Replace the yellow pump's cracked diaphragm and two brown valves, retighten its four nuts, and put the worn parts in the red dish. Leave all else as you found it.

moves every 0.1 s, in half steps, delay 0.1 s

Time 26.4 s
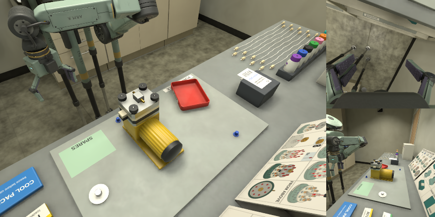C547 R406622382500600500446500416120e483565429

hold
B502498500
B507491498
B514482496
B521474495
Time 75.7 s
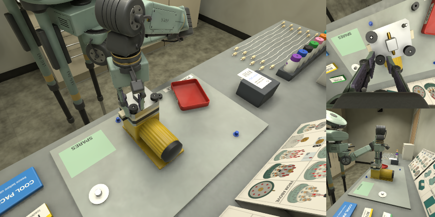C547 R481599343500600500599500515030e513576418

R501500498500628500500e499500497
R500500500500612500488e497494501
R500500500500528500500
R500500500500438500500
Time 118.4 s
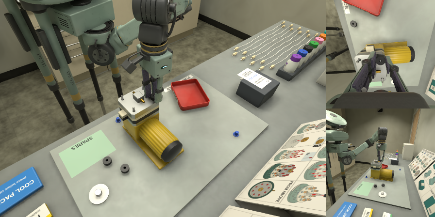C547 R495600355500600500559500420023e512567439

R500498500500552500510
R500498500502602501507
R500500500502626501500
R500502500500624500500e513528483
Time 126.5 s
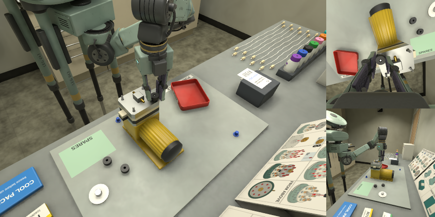C547 R495599355500600500419500442024e514571437

R501500498500374500500e485474511
R501500498500374500492e494490504
R500500500500372500500e501502498
R502500501500372500500e503504497
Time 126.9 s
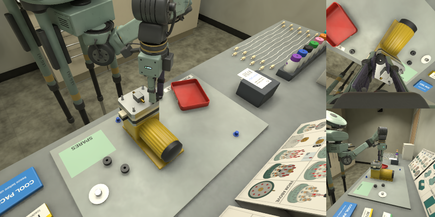C547 R495599355500600500495500400023e512568438

R502500501500374500500e497496501
R502500501500424500510e504508495
R502500501502520501507
R500500500502596501500
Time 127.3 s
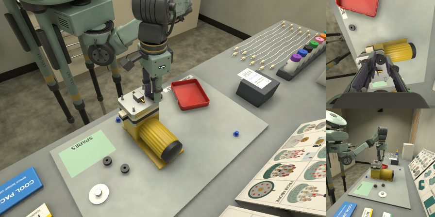C547 R495599355500600500539500408030e514570437

R498500499500624500500e521542474
R498500499500628500500e512524485
R500500500500626500500e503504497
R500500500500628500500e499498502
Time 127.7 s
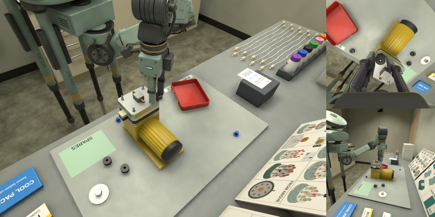C547 R495599355500600500454500411030e517576434

R499500502500628500500e503506499
R499500502500628500500e501504498
R500500500500626500500e505514491
R500500500500572500488
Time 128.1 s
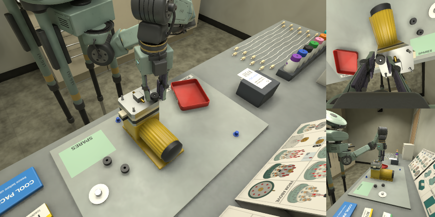C547 R495599355500600500402500480030e517577433

R498500499500480500500
R500500500500404500500
R500500500500378500500e474444531
R500500500500372500500
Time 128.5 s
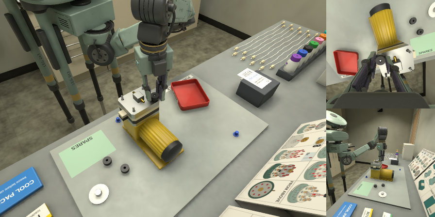C547 R495599355500600500419500442024e515572436

R500500500500372500500e481466516
R500500500500374500491e495492502
R500500500500374500500e503506497
R500500500500372500500e500500500
